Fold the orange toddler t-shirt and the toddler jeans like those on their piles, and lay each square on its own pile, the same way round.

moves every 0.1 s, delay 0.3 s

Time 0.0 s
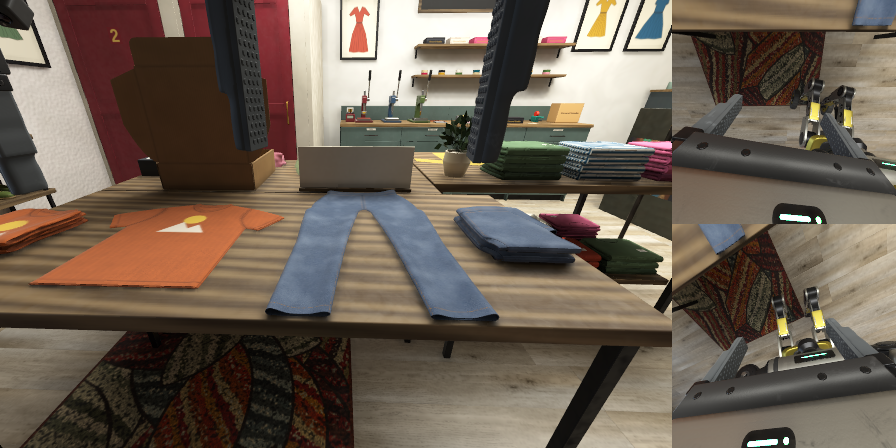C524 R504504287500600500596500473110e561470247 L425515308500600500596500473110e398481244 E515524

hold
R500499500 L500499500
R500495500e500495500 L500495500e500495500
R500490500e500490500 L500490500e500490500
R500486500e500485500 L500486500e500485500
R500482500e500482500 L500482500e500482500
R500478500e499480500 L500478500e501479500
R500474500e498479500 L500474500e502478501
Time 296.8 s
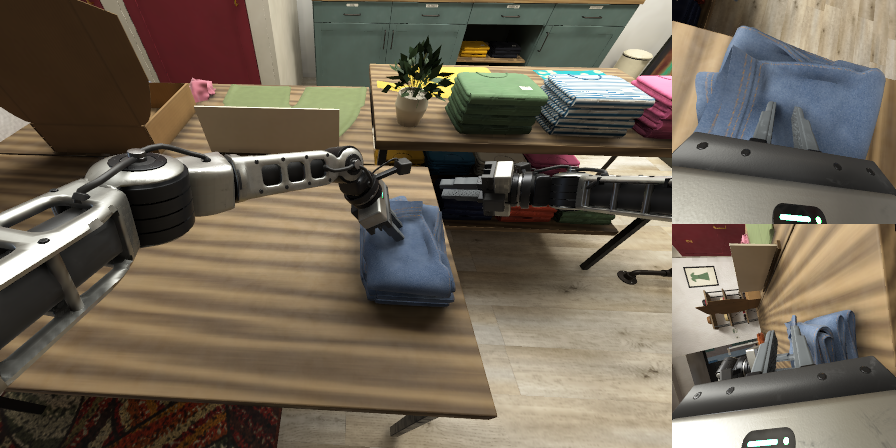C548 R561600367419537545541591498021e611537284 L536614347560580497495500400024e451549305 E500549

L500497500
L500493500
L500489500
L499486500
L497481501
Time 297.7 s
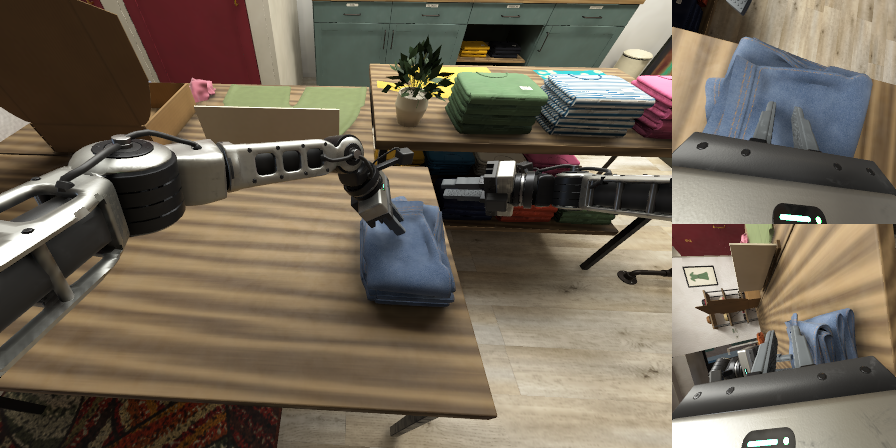C548 R561600366419537545541591498021e611536284 L536609347559580497495500400024e448545306 E500549

L467475496
L466479495
L465482495
L466486495
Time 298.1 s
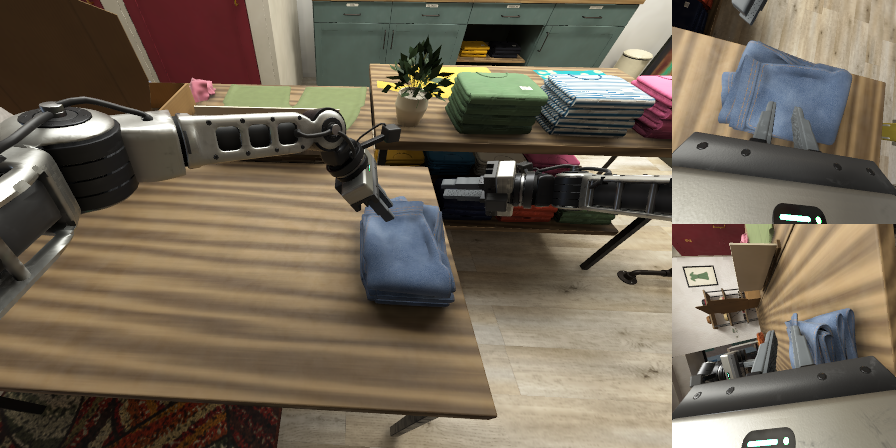C548 R561600366419537545541591498021e611537284 L527596346559580497495500400024e436537307 E500549

L468489496
L471492496
L477495496
L487497498
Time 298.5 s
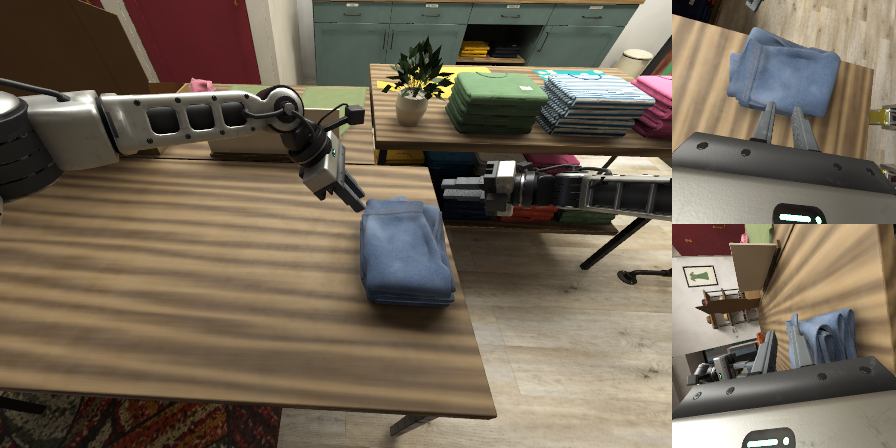C548 R561600366419537545540591498021e611536284 L512588344560580497495500400024e421532304 E500549

hold
hold
hold
R506491496501500500540 L493496496500500500540
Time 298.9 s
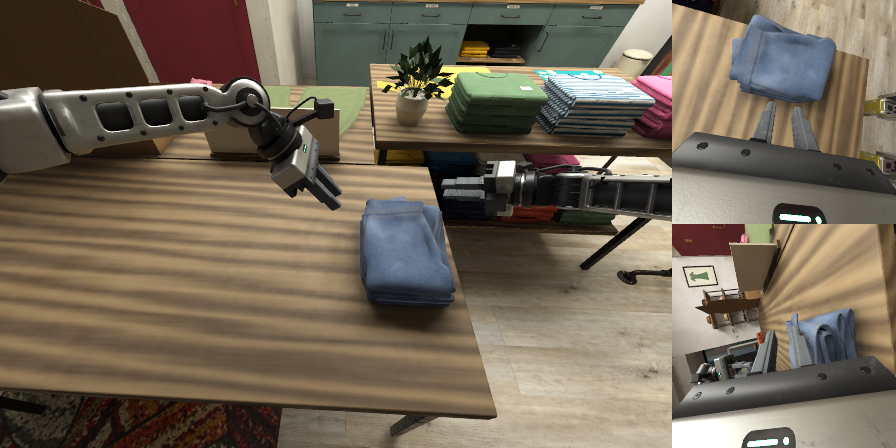C548 R561600366419537545541591498021e611537284 L502586343560580497495500400024e413531301 E500549

R514481491501500500540 L485491491500500500540
R521475486500500500540 L479487487500500500540
R524473481500500500540 L475486484500500500540
R526475477500500500532 L472486483500500500540
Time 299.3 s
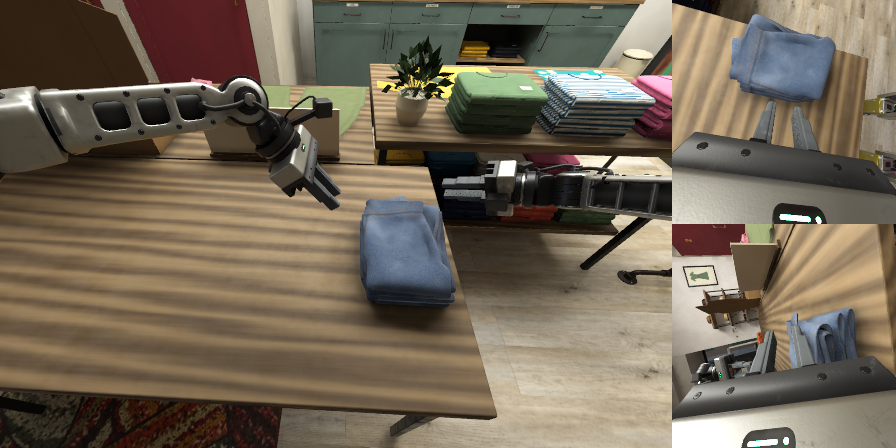C548 R562598366419537545540591498038e612536283 L501585342559580497495500400029e411530300 E500549

R527479473e519491467 L471485481500500500517
R526484470e519496463 L471487481
R525487468e516500463 L473489483
R521491471e513501467 L477491485
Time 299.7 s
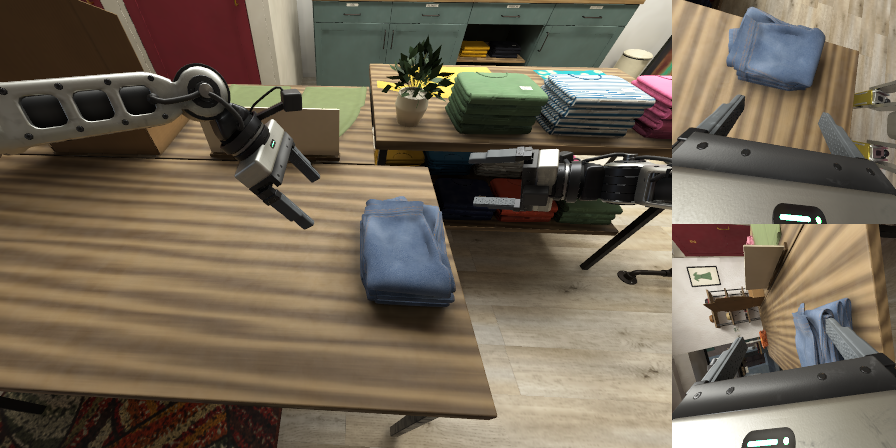C548 R572587358419537545541591498110e621528272 L490579336559580497495500400104e401527293 E500549

R516495476 L482494488
R509498486 L490497494
hold
hold
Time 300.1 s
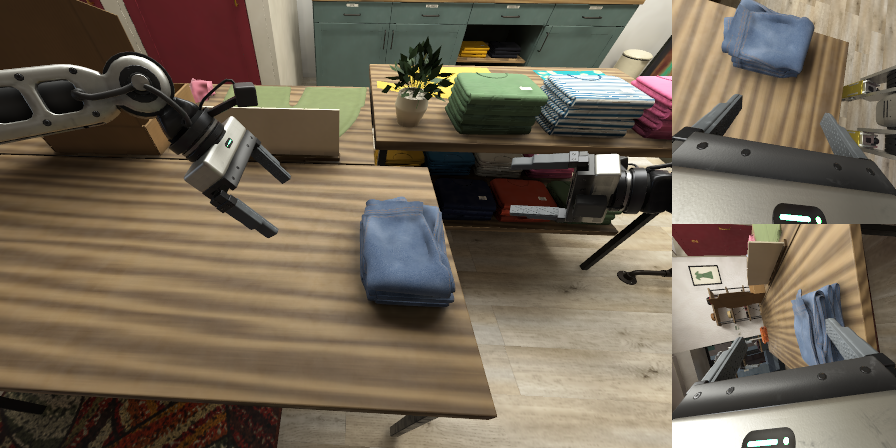C548 R583582345419537545541591498110e628528256 L478574328560580497495500400110e390525284 E500549

hold
E502500
E518498
E546495
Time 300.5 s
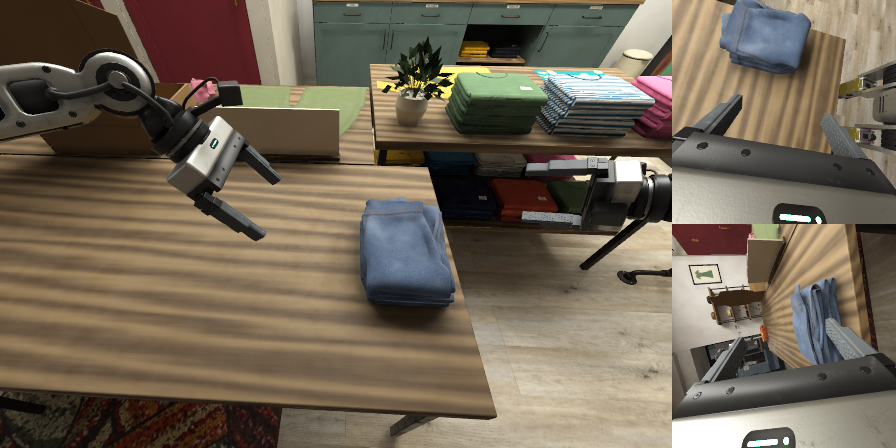C548 R585581341419537545541591498110e629528252 L476573327560580497495500400110e388525281 E500549

E580491
E609488
E626485
E627485
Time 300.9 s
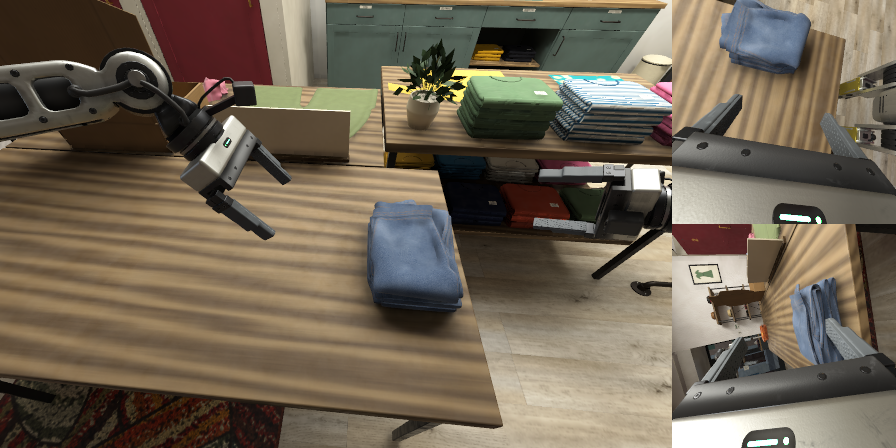C548 R592581335422537550540591496110e630528244 L482574328559580493488500401110e392525289 E504548

E612487
E582490
hold
hold
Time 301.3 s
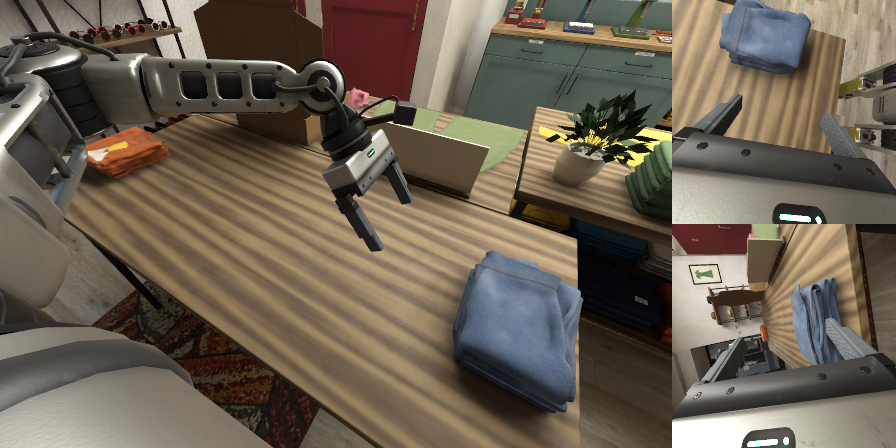C544 R631582279455537582533591477110e620529180 L531575324549580466442500418110e433526333 E532545

hold
hold
hold
hold
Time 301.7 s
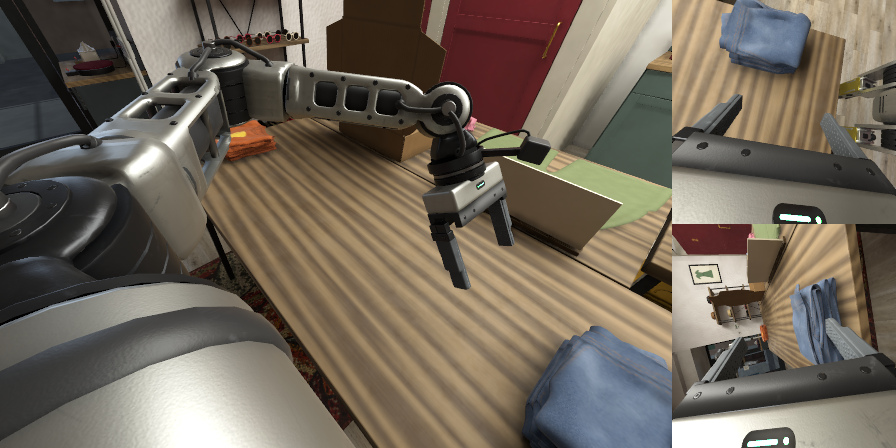C542 R639583240480537591526591469110e602530149 L556575312537580454422500437110e464527348 E548543

hold
hold
hold
hold
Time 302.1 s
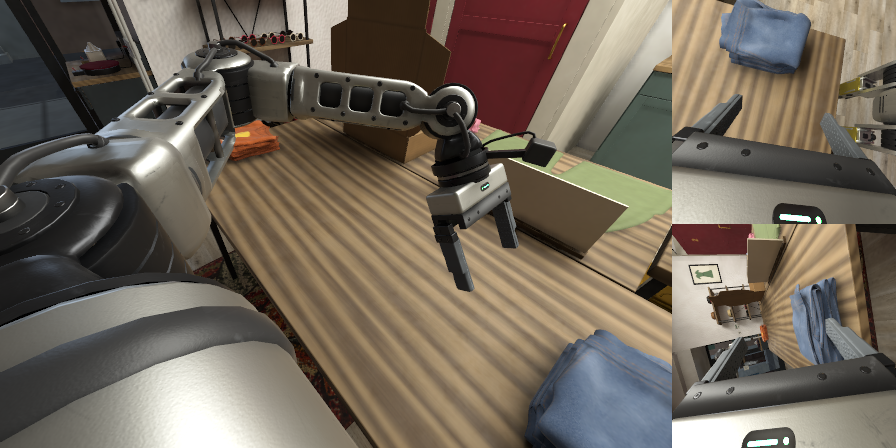C542 R639583239480537591525591468110e601530148 L556575312537580453422500438110e465527348 E549543

hold
hold
hold
hold
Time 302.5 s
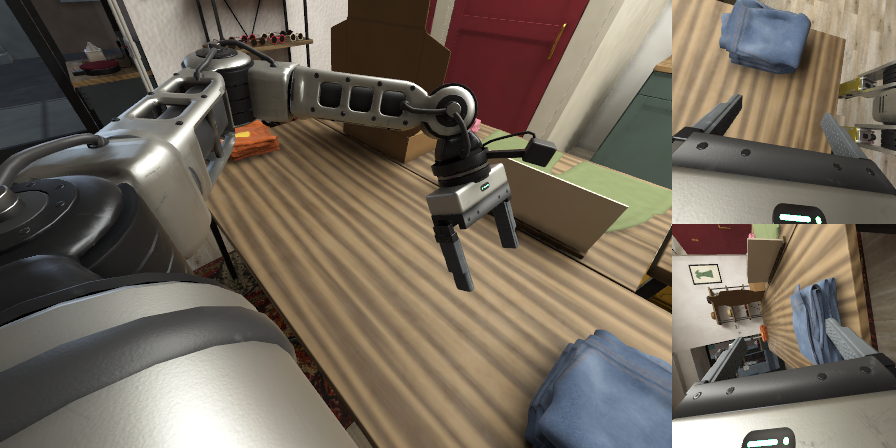C542 R639583239480537591525591468110e601530148 L556575312537580453422500438110e465527348 E549543

done
